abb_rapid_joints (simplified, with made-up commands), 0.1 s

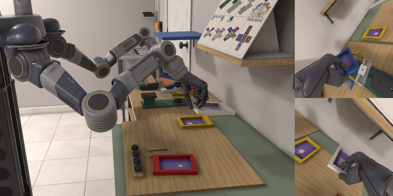R joints 37 71 -61 83 44 -79 31, 633 -200 170, 5 1 -100, 100 4 5, 7, tips 16 34 125, 24 56 126, 7 56 125, -11 43 56, -22 41 51. L joints 39 65 -25 59 53 -88 -38, 633 360 168, 4 -2 -100, -86 50 -5, 7, tips 15 -35 124, 24 -57 125, 7 -58 125, -10 -42 56, -22 -42 51. Torso joints 535. Base. Camera 329 -1151 517, 13 94 -31, 99 -14 -2
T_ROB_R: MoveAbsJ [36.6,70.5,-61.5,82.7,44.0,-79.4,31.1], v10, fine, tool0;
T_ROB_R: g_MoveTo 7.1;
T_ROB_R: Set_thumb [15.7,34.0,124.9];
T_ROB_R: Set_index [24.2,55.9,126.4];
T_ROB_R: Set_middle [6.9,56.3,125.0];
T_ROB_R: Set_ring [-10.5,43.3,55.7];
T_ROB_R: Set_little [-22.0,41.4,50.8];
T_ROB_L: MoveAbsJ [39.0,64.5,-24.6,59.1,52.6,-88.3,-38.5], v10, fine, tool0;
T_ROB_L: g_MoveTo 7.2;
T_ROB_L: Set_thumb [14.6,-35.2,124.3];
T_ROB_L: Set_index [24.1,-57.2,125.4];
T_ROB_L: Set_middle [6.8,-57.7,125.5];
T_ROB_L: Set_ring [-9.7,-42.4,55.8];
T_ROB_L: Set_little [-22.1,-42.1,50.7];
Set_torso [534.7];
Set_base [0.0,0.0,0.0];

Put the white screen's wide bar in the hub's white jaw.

T_ROB_R: MoveAbsJ [36.7,70.5,-61.5,82.7,44.0,-79.2,31.0], v300, fine, tool0;
T_ROB_R: g_MoveTo 0.0;
T_ROB_R: Set_thumb [18.9,49.4,119.9];
T_ROB_R: Set_index [21.7,45.1,122.5];
T_ROB_R: Set_middle [5.9,48.0,120.6];
T_ROB_R: Set_ring [-10.8,43.7,55.4];
T_ROB_R: Set_little [-21.6,41.4,50.8];
T_ROB_L: MoveAbsJ [38.9,64.5,-24.6,59.3,52.6,-88.2,-38.3], v300, fine, tool0;
T_ROB_L: g_MoveTo 0.0;
T_ROB_L: Set_thumb [15.7,-48.3,120.2];
T_ROB_L: Set_index [21.9,-49.4,122.7];
T_ROB_L: Set_middle [6.0,-50.4,122.3];
T_ROB_L: Set_ring [-9.8,-42.6,55.6];
T_ROB_L: Set_little [-21.8,-42.1,50.6];
Set_base [-22.5,46.5,0.2];
